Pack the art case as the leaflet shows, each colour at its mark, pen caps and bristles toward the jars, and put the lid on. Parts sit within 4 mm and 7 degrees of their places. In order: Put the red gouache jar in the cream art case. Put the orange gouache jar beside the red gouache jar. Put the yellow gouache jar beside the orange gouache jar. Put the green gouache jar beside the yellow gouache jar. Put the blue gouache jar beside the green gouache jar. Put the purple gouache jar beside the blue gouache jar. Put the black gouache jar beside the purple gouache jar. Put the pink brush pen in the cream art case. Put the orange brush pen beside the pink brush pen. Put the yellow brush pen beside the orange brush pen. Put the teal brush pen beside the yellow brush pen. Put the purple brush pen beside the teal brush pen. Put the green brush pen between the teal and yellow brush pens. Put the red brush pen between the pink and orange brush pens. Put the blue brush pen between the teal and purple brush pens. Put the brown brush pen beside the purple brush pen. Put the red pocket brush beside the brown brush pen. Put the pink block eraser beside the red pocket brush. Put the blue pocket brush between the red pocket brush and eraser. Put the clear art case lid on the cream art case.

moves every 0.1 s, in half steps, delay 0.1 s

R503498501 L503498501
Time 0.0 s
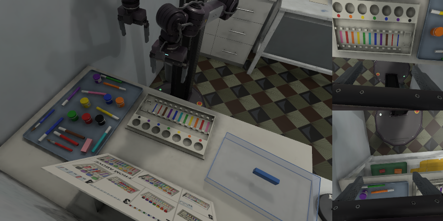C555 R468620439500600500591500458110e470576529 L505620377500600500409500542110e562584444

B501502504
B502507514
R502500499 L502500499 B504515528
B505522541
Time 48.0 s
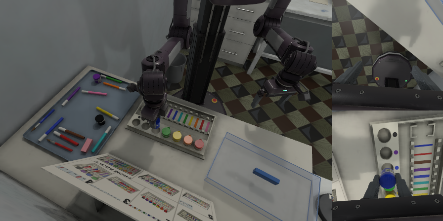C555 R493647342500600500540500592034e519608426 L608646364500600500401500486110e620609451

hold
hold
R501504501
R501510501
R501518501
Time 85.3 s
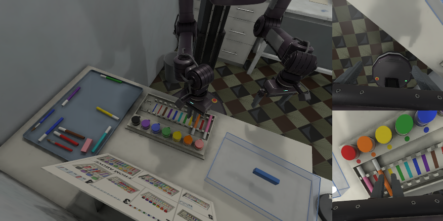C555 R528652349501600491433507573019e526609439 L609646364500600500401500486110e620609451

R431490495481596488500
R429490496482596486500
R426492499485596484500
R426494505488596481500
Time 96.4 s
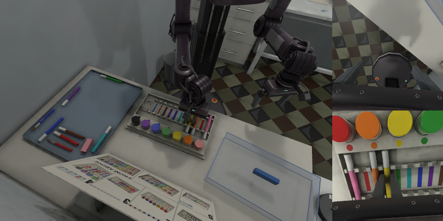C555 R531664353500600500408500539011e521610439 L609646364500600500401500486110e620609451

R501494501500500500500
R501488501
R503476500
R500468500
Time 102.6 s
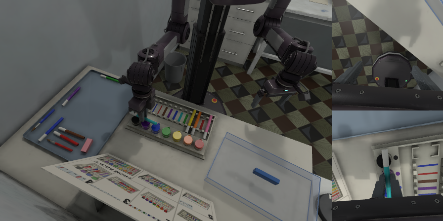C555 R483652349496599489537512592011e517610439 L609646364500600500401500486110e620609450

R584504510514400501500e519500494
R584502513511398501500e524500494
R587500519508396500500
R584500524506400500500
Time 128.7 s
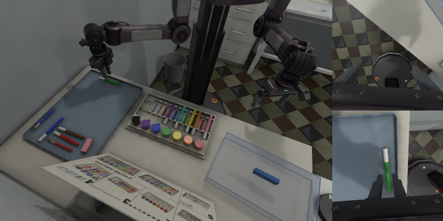C555 R432656414500600501539499592021e517610441 L609646364500600500401500486110e619609450

R501520501
R501528501
R501532501
R501530501
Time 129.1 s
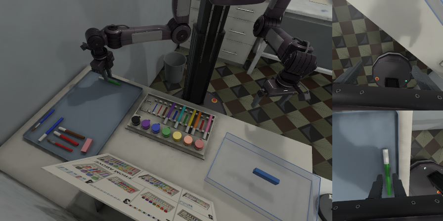C555 R432661414500600501539499592021e518610442 L609646364500600500401500486110e619609450

R501522501
R501512501499500501479
R501506501
hold
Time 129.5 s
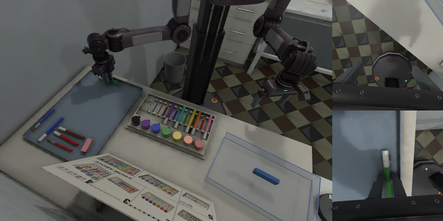C555 R432666413500600500539500592021e518610442 L609646364500600500401500486110e619609450

hold
hold
hold
R501496501
R501492501
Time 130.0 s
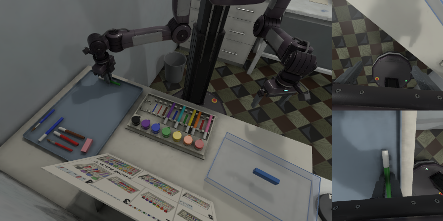C555 R432666413500600500539500592011e518610442 L609646364500600500401500486110e619609450

R501484501
R501472501
R503462500
R505458490
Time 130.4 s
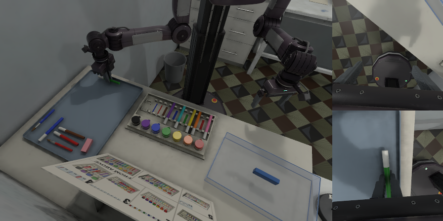C555 R432662413500600500539500592011e518610442 L609646364500600500401500486110e619609450

R510458475
R518466451
R531478429
R543488410499496499500
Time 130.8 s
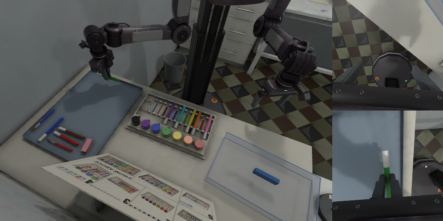C555 R434654407499600500539500592011e517610441 L609646364500600500401500486110e619609450

R553496401499490499500
R566498400500480500500
R577498406500472500500e499500501
R585498412499462499500e501500499
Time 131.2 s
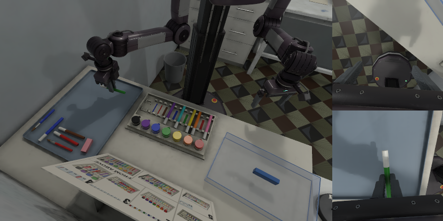C555 R445653386500600501531499595011e516610440 L609646363500600500401500486110e620609450

R592498420499454499500
R597498429499450499500
R604498436499446499500
R609498445497444500500
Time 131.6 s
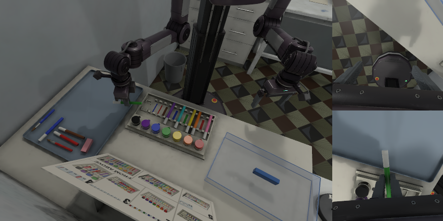C555 R465653367500600501499499600011e517610440 L609646364500600500401500486110e620609450

R613498455497444500500
R618498467499442499500
R620498475500438497500
R622498487500436500500
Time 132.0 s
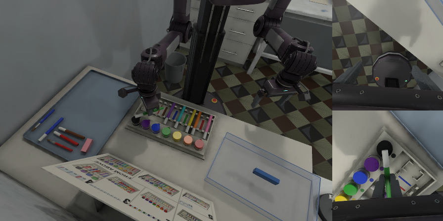C555 R490653356500600500456500590011e520610440 L609646364500600500401500486110e620609450

R621498496500434500500
R606498504499438499500
R587498510500448497500
R562500512500462497500
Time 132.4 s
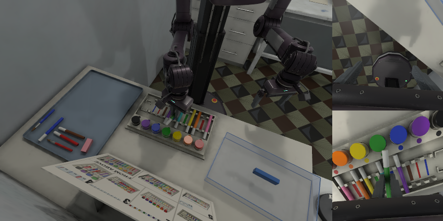C555 R515653354499600500419500558011e523610443 L609646364500600500401500486110e620609450

R536500508500476500500
R518498505500488500500
hold
hold
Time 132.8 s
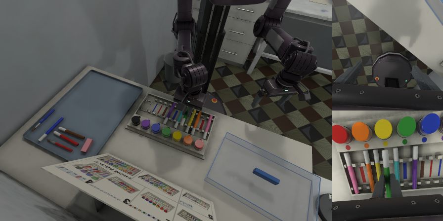C555 R525653356500600500408500540011e524610444 L609646364500600500401500486110e620609450

hold
R500502500496500501500
R500508500491500502500
R499514501490500504500
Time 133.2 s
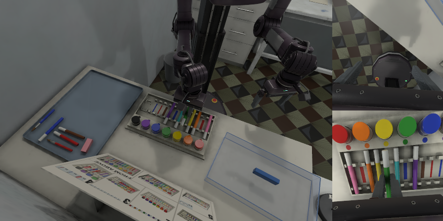C555 R525653355499600498408500540011e524610444 L609646364500600500401500486110e619609450

R499520501490500504500
R500524500493498504500
R500526503494500503500
R501522504497500500500
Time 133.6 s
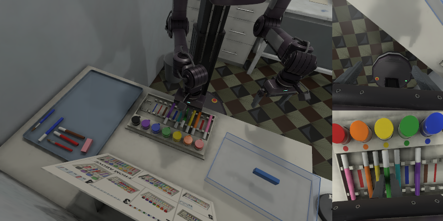C555 R525658355496600492408500539011e517610447 L609646364500600500401500486110e619609450

R503518506501500499500
R503512506506500497500
R501508504509500498500
R501508501509500498500
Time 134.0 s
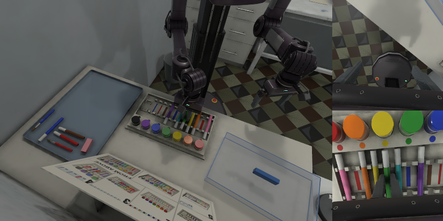C555 R525662356498600494408500539011e515610448 L609646364500600500401500486110e619609450

R500506500507500496500
R500504500506500497500
R500500500504500499514
R501500501501500499504
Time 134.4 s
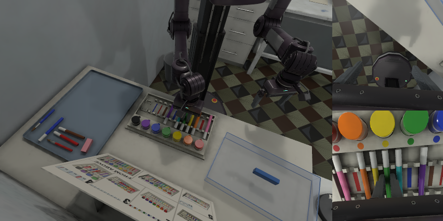C555 R525664356500600500408500539011e519610445 L609646364500600500401500486110e620609450

R501498501
R500492503
R500482503
R500470503
